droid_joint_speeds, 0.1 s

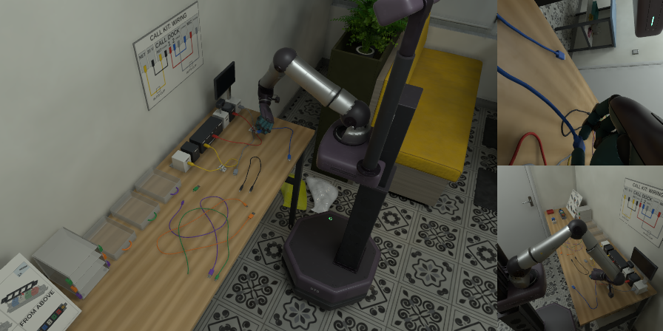R joints 3 66 -28 83 -124 -94 -40, 489 -20 897, 27 60 -76, -89 46 5, 5, tips 18 33 106, 18 59 108, 6 45 62, -10 43 56, -22 42 51. Torso joints 763. Base. Camera -123 1251 2112, 32 -62 -72, -88 -47 0

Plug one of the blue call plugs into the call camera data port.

[0.12, -0.04, 0.04, 0.08, 0.45, 0.19, 0.32, 1.00, 0.000, 0.000, 0.000, 0.000, 0.000, 0.000, 0.000, 0.000, 0.000, 0.000, 0.000, 0.000, 0.000, 0.000, 0.000, 0.000, 0.000, 0.000, 0.00]
